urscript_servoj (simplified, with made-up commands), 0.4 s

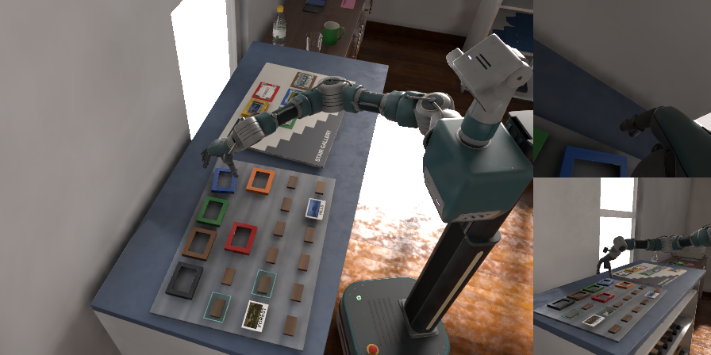R joints 65 47 -67 84 39 -77 68, 664 -293 68, 0 0 -100, 85 -53 0, 96, tips 15 -10 124, 24 102 126, 7 104 125, -10 40 66, -22 39 59. Torso joints 714. Base. Camera 636 698 1144, -8 -65 -75, -99 11 1
servoj([1.1382, 0.8279, -1.1691, 1.4600, 0.6829, -1.3451, 1.1850])
rq_move(0)
set_thumb([0.015, -0.010, 0.124])
set_index([0.024, 0.102, 0.126])
set_middle([0.007, 0.104, 0.125])
set_ring([-0.010, 0.040, 0.066])
set_little([-0.022, 0.039, 0.059])
set_torso([0.714])
set_base([0.000, 0.000, 0.0000])

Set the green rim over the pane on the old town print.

servoj([1.1311, 0.7781, -1.1760, 1.4267, 0.6589, -1.3476, 1.2061])
rq_move(1)
set_thumb([0.015, -0.010, 0.123])
set_index([0.024, 0.103, 0.126])
set_ring([-0.010, 0.040, 0.067])
set_little([-0.021, 0.039, 0.059])
set_base([0.000, 0.000, -0.0002])
